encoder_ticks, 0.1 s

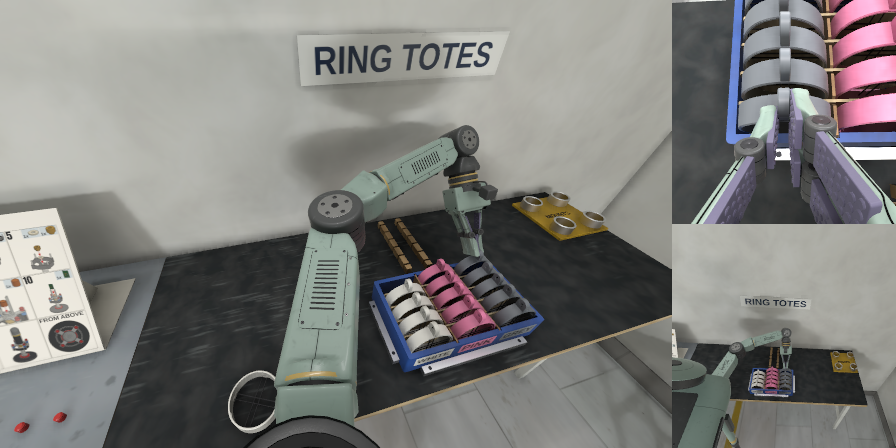R joints 10 94 83 59 52 106 102, 580 -434 116, -62 -6 -78, -2 100 -6, 7. Torso joints 607. Base. Head -13 40. Camera 239 -19 546, 75 -17 -64, -22 -97 0
2167,3121,2991,2715,2635,3254,3211,7,607,0,0,2048,1901,2504

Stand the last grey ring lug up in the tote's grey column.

2166,3116,2994,2719,2639,3249,3213,0,607,0,0,2048,1901,2504
